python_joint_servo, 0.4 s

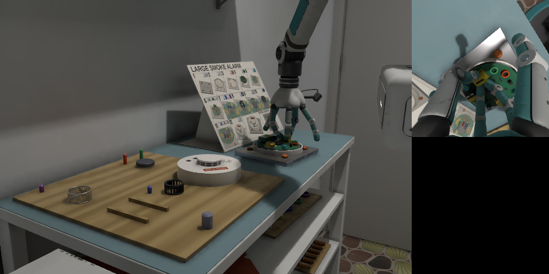R joints 56 55 81 0 44 -126, 404 -516 54, 0 1 -100, 35 94 0, 16, tips 0 -16 146, 89 -29 145, 9 12 146, -9 13 146, -98 -32 141. Torso joints 753. Base. Camera 187 655 326, 38 -90 -23, -92 -39 0
arm.servo_j([0.983, 0.961, 1.415, 0.002, 0.770, -2.203])
arm.gripper.move(0.016)
arm.move_thumb(0.000, -0.016, 0.146)
arm.move_index(0.089, -0.029, 0.145)
arm.move_middle(0.009, 0.012, 0.146)
arm.move_ring(-0.009, 0.013, 0.146)
arm.move_little(-0.098, -0.032, 0.141)
torso.move(0.753)
base.move(0.000, 0.000, 0.000)

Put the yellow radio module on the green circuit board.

arm.servo_j([0.983, 0.970, 1.413, 0.002, 0.763, -2.204])
arm.gripper.move(0.001)
arm.move_thumb(0.000, -0.006, 0.140)
arm.move_middle(0.007, 0.005, 0.142)
arm.move_ring(-0.007, 0.005, 0.142)
arm.move_little(-0.100, -0.032, 0.139)
